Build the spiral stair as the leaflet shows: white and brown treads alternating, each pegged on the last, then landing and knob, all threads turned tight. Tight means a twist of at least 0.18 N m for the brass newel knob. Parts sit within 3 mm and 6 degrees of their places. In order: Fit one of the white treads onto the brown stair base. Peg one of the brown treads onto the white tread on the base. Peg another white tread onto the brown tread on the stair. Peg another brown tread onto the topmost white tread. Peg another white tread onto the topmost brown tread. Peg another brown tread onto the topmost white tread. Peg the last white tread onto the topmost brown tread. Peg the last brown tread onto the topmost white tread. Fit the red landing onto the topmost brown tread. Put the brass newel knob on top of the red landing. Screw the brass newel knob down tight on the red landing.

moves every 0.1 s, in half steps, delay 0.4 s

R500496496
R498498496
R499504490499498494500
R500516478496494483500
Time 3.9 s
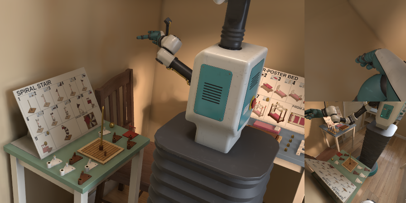C525 R504611677412517545546499589096t515488623i521606624m504606625r487607622l472604602e592645596

R500530464495490473500
R499546450492486465500
R501556434491478457500
R503564418490472449500
R506570406488464442500
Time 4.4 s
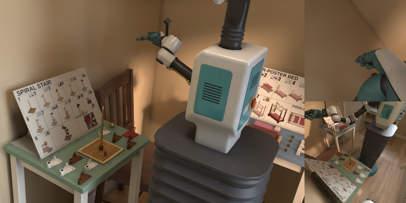C525 R504614674413525542543498590096t515488623i521606624m504606625r487607622l472604602e594646595

R509572396488458440500
R516570391490454443500
R520562394492454447500
R523552404493458453500
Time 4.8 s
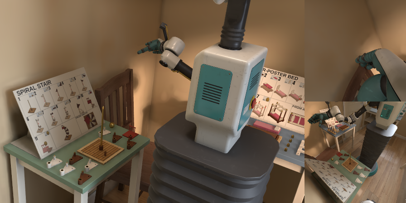C525 R505628659420555526526493596096t515488623i521606624m504606625r487607622l472604602e601646593

R521540422494464463500
R514526443497474475500
R507512469498484486500
hold
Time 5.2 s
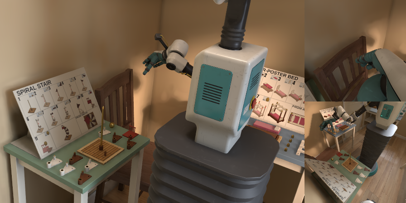C525 R510643637444583499492495600096t515488623i521606624m504606625r487607622l472604602e607645592

hold
hold
hold
hold
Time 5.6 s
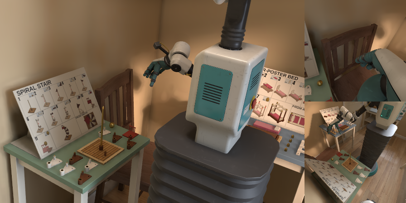C525 R514649627459591489475500597096t515488623i521606624m504606625r487607622l472604602e610644592

hold
R496496498
R494494495
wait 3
R496498498m500498500
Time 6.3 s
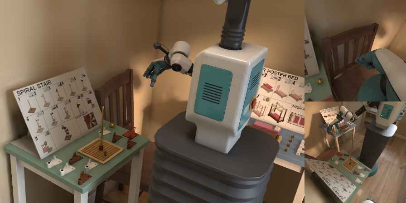C525 R514649627459591489475500597096t515488623i521606624m504606625r487607622l472604602e609645592

Ri498500500m500481499r500489501l500498501
Ri496500500m500456485r500458494l502476507
Ri495500500m502446462r502437467l506446496
Rm502461457r503452448l507440467
Ri498500500m502484471l504464455
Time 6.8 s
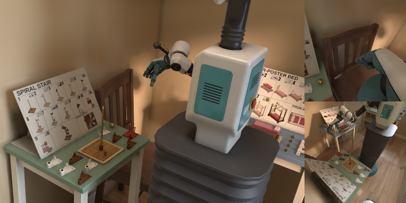C525 R514648626459591489475500597096t515488623i521606624m504606625r487607622l472604602e609645591

Rl501491467
Rm500499494l500501488
Rm500500495r500500495l501500495
Rl501501496 B499504503
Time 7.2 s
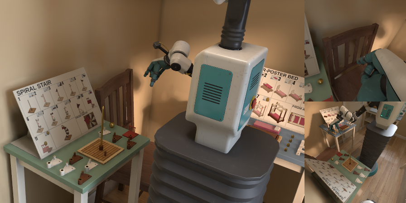C525 R514649627459591489475500597071t515488623i516604624m506545584r490540579l478540584e608645591

Rr500500498l501500498 B497514510
Rr500500499l500501499 B495526519
B492538527
B490546532
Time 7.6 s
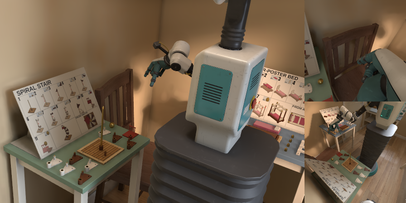C525 R514649626459591489475500597072t515488623i515606624m506543575r490540568l479538561e608645591

B489551535
B490549534
B490545532
B492536527
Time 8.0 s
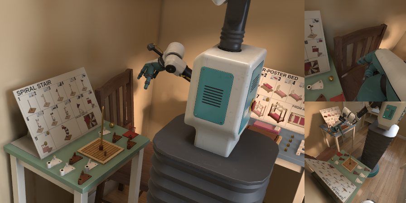C525 R502649611460591486469501595072t515488623i515606624m506543574r490540566l479539560e594647578

B494527520
B497513510
hold
hold
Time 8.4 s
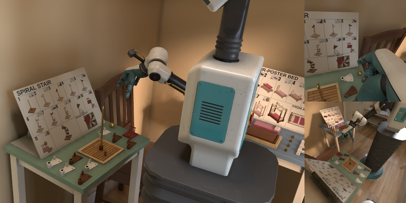C525 R483648582462591483459500591072t515488623i515606624m506543574r490540566l479539560e582645563

hold
hold
hold
hold
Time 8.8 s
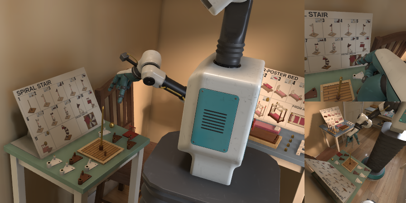C525 R480648576462591482457500590072t515488623i515606624m506543574r490540566l479539560e580645560

hold
hold
R496500498t500501500i500499500
R489502493500492500500t500512502i500489502
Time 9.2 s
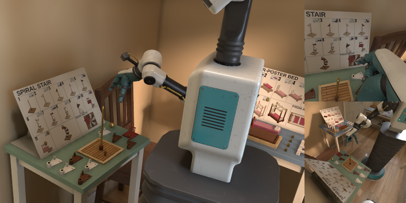C525 R480648576462591481457500590072t515488623i515606624m506543574r490540566l479539560e579646559

R479508488500484500500t500513501i500487501
R468514482500476500500t500514501i500485501
R458518477500468502500t500511500i500488500
R450520476500462502500t500511500i500488500
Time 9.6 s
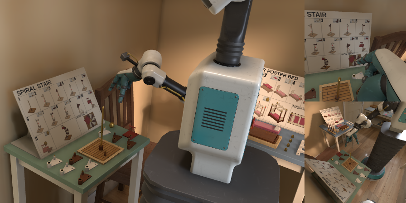C525 R480649576462591481456500590069t515489623i515604624m506543574r490540566l479539560e578647559

R448520478500462500500t500512500i500489500
R448522478500460500500t500510500i500488500
R448524476500460500500t500509500i500490500
R450528474500460502500t500509500i500495500
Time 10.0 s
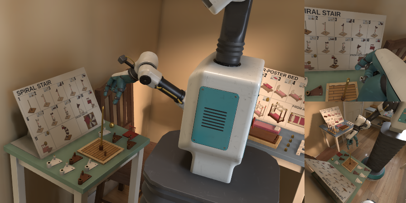C525 R474652573465590475443500582045t515505625i515587626m506543574r490540566l479539560e574650556

R452530475500462502500t500502499i500495499
R452532477500460500500t501511498i501486497m500500498r500501498l500500498
R452532477500460500500t500504499i500496499m500501500r500501500l500499500
R452534475500460502500t501510498i501493498m500500498r500500498l500500499
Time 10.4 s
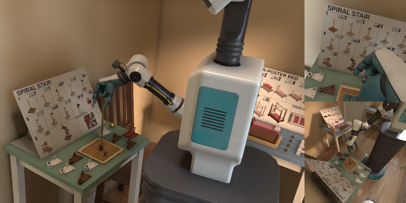C525 R462658568475590465419501559023t515519625i515571626m506543574r490540566l479539560e560655549

R454536475500462502500t499497501i499507502m500500502r500500501l500500501
R455538473500462500500
R455538473500460500500
R455540471500460500500
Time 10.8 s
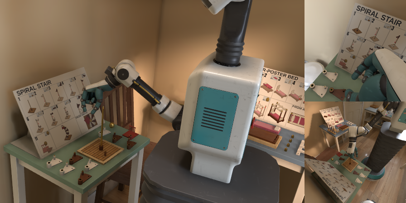C525 R453665563486590459406501534010t516528623i516563624m506544573r490541565l479539559e548656545

R455542471502460500500t500499500
R457546467502462502500
R458550463500462502500
R464558462500464500500
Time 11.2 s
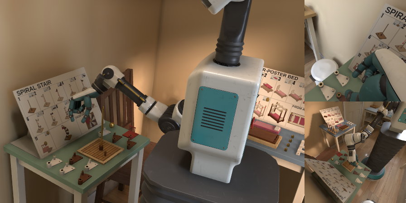C525 R443674558498590456400501505016t515525624i515569626m506543575r490541566l478539560e533652540

R470560461500466500500
R480562460502472500500
R490560461502480500500
R500548466500488500500
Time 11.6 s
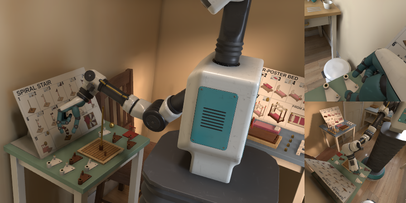C525 R435683552509590456402500481016t515525624i515569626m506543575r490541566l478539560e522647537

R503532476500494500500
R504516486
hold
hold
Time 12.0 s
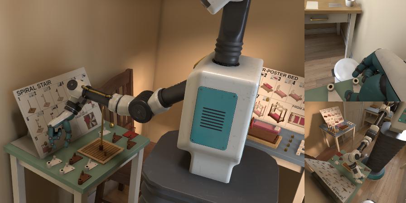C525 R431696544518589459408500461016t515524624i515569626m506543575r490541566l478539560e509638534

hold
hold
hold
hold
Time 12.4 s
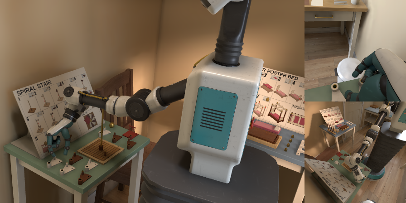C525 R431702541519589459409500458016t515524624i515569626m506543575r490541566l478539560e508637533

R504496498
hold
R504496498
R504496496500498500500
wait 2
R503502490
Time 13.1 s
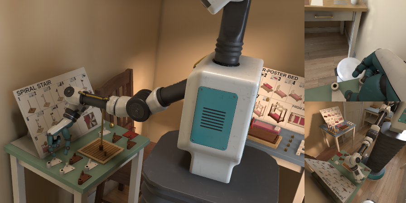C525 R431701541519589459409500458016t515524624i515569626m506543575r490541566l478539560e508637533

R508512479
R516524466502500502500
R519534458
R518538462
